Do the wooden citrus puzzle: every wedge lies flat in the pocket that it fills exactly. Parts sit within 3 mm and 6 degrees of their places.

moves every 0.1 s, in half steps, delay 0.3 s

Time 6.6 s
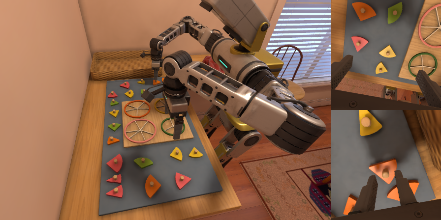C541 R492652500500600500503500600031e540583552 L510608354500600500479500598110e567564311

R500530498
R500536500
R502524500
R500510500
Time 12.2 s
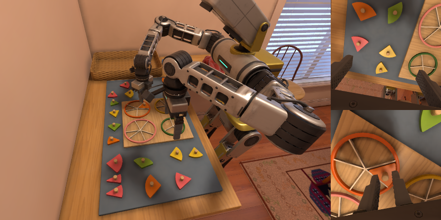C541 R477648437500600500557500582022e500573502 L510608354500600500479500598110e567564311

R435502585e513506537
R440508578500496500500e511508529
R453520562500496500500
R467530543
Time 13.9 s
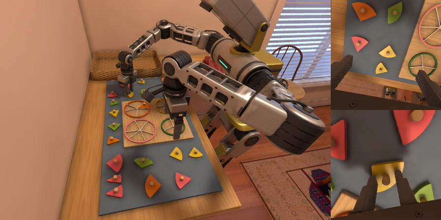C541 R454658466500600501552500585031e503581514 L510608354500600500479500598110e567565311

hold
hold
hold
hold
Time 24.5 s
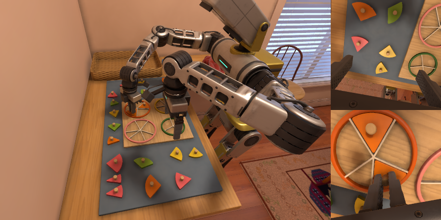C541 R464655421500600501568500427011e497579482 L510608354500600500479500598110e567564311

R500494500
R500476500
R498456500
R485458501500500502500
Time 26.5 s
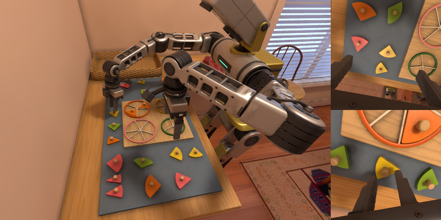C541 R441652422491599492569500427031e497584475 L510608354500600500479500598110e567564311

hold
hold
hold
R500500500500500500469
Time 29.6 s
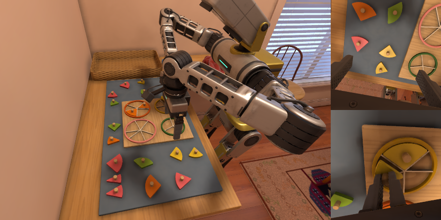C541 R507651447489599494546500411011e506567516 L510608354500600500479500598110e567564311

R498502500
R496508499
R498514500e497500493
R500518500
R500512500
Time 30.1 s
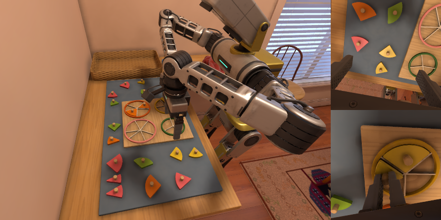C541 R507652447489599494546500411011e506568516 L510608354500600500479500598110e567564311

hold
hold
R500500500500500500511
hold
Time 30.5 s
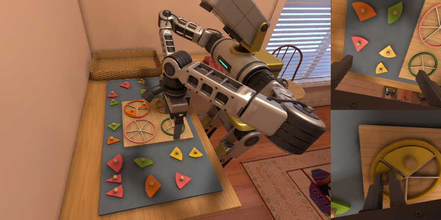C541 R507655447489599494546500411011e505569514 L510608354500600500479500598110e567565311

hold
hold
R500496500
R500476500
R500458502
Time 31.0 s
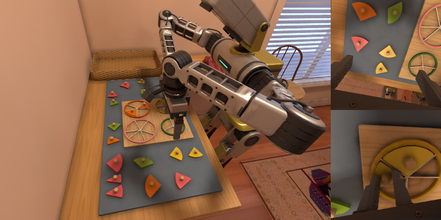C541 R507655447489599494546500411022e505569514 L510608354500600500479500598110e567565311

R500460512
R501474529502500498509
R500486553503500496500
R500492575503500494500
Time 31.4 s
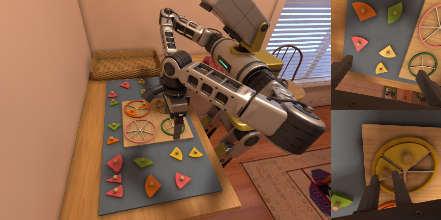C541 R507649447489599494546500411022e506566516 L510608354500600500479500598110e567565311

R502496592503498494500
R503498600503498494500e580546601
R502500604503500494500
R502502606503500494500
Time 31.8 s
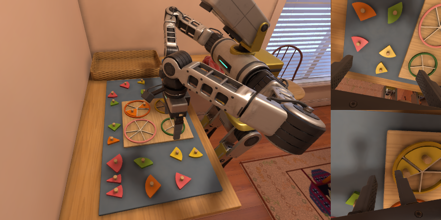C541 R507646460492600496546500411031e514567528 L510608354500600500479500598110e567565311

R502500606503500494500
R500500604505500495500
R499506598
R500514586505498497500
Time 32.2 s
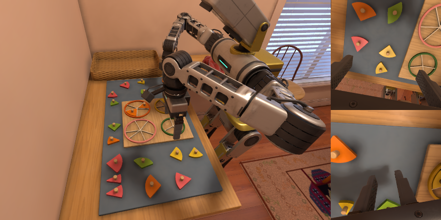C541 R507646483496600497547499412031e534578549 L510608354500600500479500598110e567564311

R500526563
R500532541503500496500
R500522520
hold
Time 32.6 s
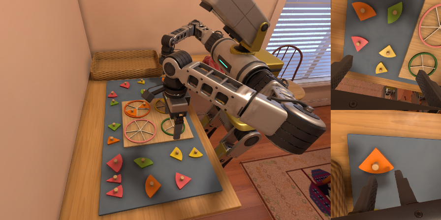C541 R507648503499600499548500412031e554590557 L510608354500600500479500598110e567565311

hold
hold
R500520498
R500538498
R500534500
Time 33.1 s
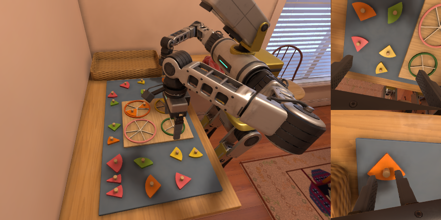C541 R508652506500600500548500412031e558592558 L510608354500600500479500598110e567564311

R498516500
R500506500
hold
hold
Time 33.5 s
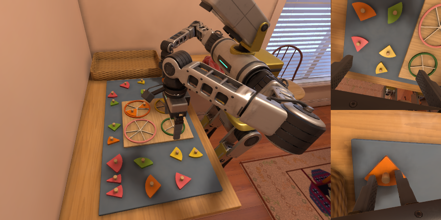C541 R508658506500600500547500412031e557591558 L510608354500600500479500598110e567564311

R500500500500500500469
hold
hold
hold
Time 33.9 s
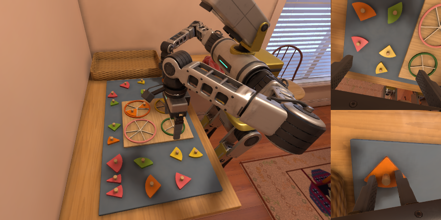C541 R508658506500600500547500412031e556591558 L510608354500600500479500598110e567564311

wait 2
R500478498
R499456496500498500500
R494446487500490500500
R489448471500478500500
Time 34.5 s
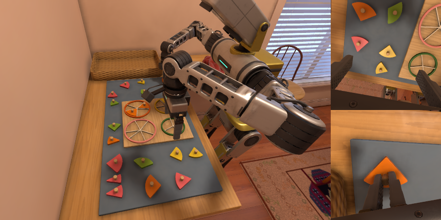C541 R508658506500600500547500412011e556591558 L510608354500600500479500598110e567564311

R480460447502460500500
R472476423500444500500
R465488406500432500500
R461494399500426500500e386458437
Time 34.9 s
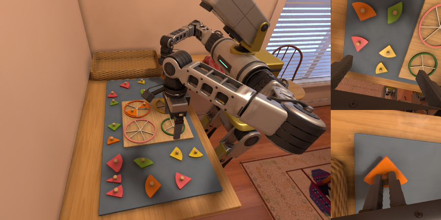C541 R506648503500600500554500416011e554589557 L510608354500600500479500598110e567564311

R459498394498422500500e392466426
R460500392498422500500
R459500394498422500500
R459500394498422500500
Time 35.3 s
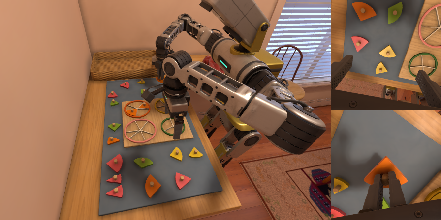C541 R499644484500600501587501451011e531579547 L510608354500600500479500598110e567564311

R459500394498420500500
R459500394500420502500
R459500394500422502500e452496399
R461500397498424500500e461500397
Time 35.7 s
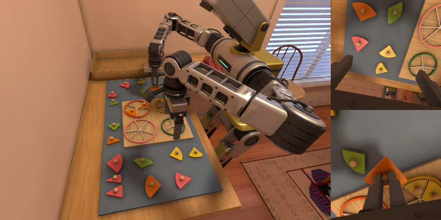C541 R491644461500600501600499508011e511574528 L510608354500600500479500598110e567564311

R464502403498428500500
R467508416500436502500
R475512438500452502500
R485518462500470500500
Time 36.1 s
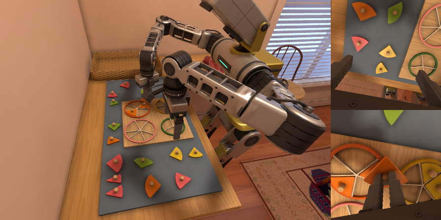C541 R482644438501600501578499563011e500574505 L510608354500600500479500598110e567564311

R491528484498486500500
R497538495
R500526500500500502500
R500510502
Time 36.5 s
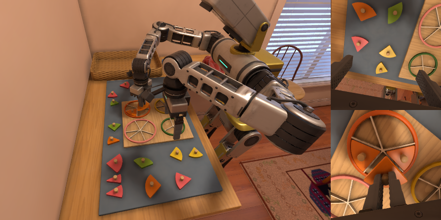C541 R477647423500600501550499587011e497577491 L510608353500600500479500598110e567564311

hold
hold
R500504500
R500508500
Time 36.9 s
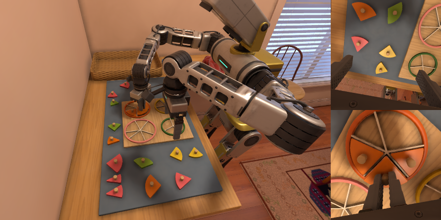C541 R477652423500600500548500588011e497580490 L510608354500600500479500598110e567564311

R500514502500500498500
R500518502
hold
R500504500
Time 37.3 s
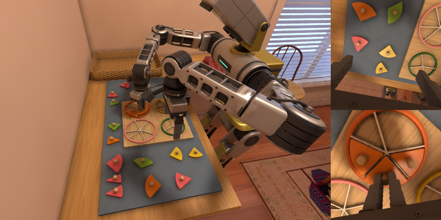C541 R477653423500600500548500587011e497581490 L510608354500600500479500598110e567564311

hold
hold
R500502500500500500511
hold
R500500500
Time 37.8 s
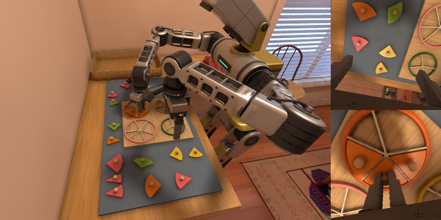C541 R477655423501600500548499587011e496582490 L510608354500600500479500598110e567564311

hold
R500486500
R500464500
R495456505
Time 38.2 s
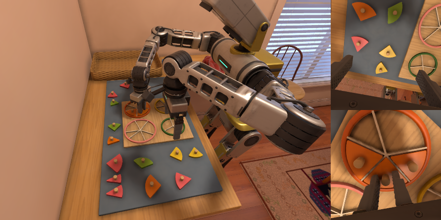C541 R477656423501600500548499587022e496582490 L510608354500600500479500598110e567564311

R486466511502500502500
R468480526502502502509
R449488543502502502500
R432492556503502505500
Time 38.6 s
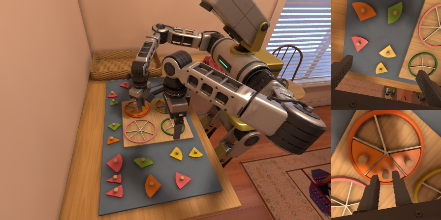C541 R476649424500600500548500588022e497579491 L510608354500600500479500598110e567564311

R422496564503502507500
R418498568503502507500
R417500569503502505500
R418502568503502505500
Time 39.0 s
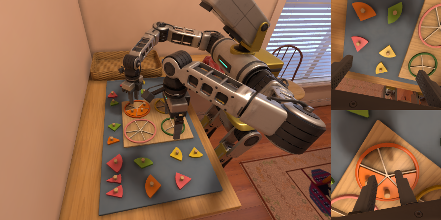C541 R464646434497600502550499587031e497578495 L510608354500600500479500598110e567564311

R418502568503502507500
R422504564503502507500
R429508560503502507500
R442518548503502505500
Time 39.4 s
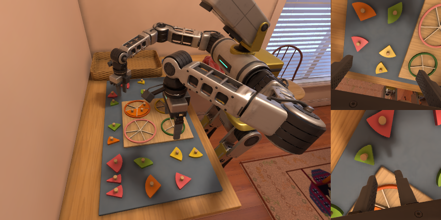C541 R443646450493600504551500586031e498581498 L510608354500600500479500598110e567564311

R459528533
R479526516502502502500
R493512507
hold
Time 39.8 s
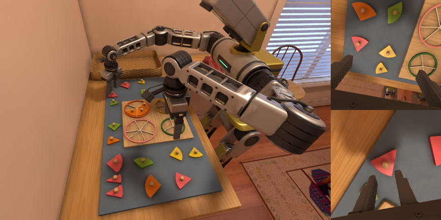C541 R431649460491599506552500585031e497584496 L510608354500600500479500598110e567564311

R500500500
hold
R498512500
R498532500
R498538500
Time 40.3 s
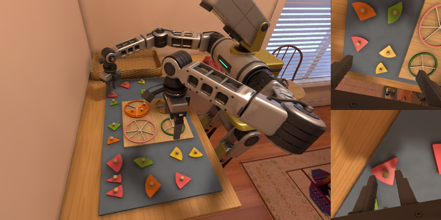C541 R430651462490599507553500585031e497586494 L510608354500600500479500598110e567564311

R500524500
R500510500
hold
hold
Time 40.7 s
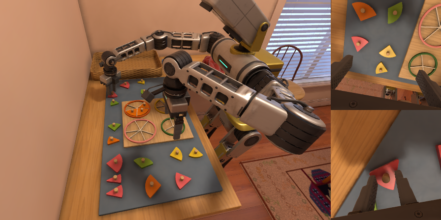C541 R429657462490599507553500585031e497589493 L510608354500600500479500598110e567564311

R500500500500498500469
hold
hold
hold
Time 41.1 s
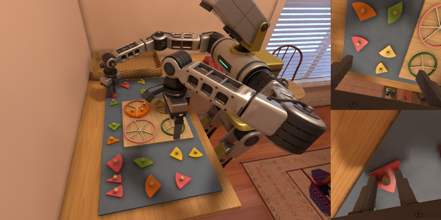C541 R429658462490599507553500585031e497589493 L510608354500600500479500598110e567564311

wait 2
R500478500
R500456500500502500500
R505446493500512500500
R513448484500524500500e500464498
